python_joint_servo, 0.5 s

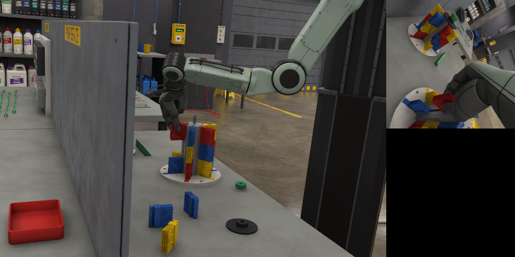R joints 59 20 77 -43 -95 53, 227 -515 187, -30 18 -94, -55 -83 2, 14, tips 19 39 148, 30 72 150, 8 72 150, -14 51 67. Torso joints 835. Base. Camera 1351 322 510, -81 -55 -23, -57 82 7
arm.servo_j([1.025, 0.351, 1.346, -0.747, -1.652, 0.933])
arm.gripper.move(0.014)
arm.move_thumb(0.019, 0.039, 0.148)
arm.move_index(0.030, 0.072, 0.150)
arm.move_middle(0.008, 0.072, 0.150)
arm.move_ring(-0.014, 0.051, 0.067)
torso.move(0.835)
base.move(0.000, 0.000, 0.000)

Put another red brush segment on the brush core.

arm.servo_j([1.024, 0.360, 1.152, -0.746, -1.512, 1.061])
arm.gripper.move(0.000)
arm.move_thumb(0.021, 0.058, 0.143)
arm.move_index(0.029, 0.062, 0.147)
arm.move_middle(0.007, 0.064, 0.146)
